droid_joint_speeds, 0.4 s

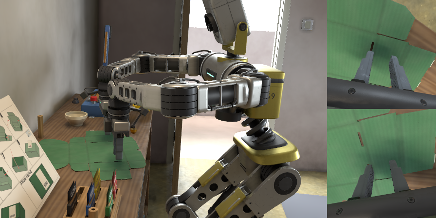R joints 85 33 -89 96 -94 88 -123, 458 -119 747, 0 1 -100, 11 -99 -1, 30. L joints 91 35 -97 103 -90 83 -106, 431 115 748, 0 -2 -100, -11 99 -2, 30. Torso joints 231. Base. Camera 503 1254 1203, -18 -95 -26, -98 17 5

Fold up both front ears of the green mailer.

[-0.04, 0.56, 0.12, 0.68, 0.12, -0.07, 0.11, 0.73, 0.01, 0.49, 0.09, 0.72, 0.01, -0.09, 0.22, 0.73, 0.001, 0.000, 0.000, 0.000]
